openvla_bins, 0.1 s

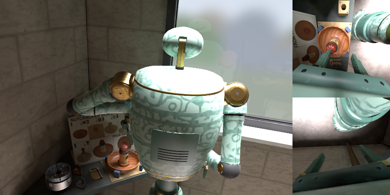R 276 452 1362, -6 92 38, -99 -10 8, 110. L -94 241 1344, -7 92 38, 29 38 -88, 64. Base. Camera 953, 5 -93 -38

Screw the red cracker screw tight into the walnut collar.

done
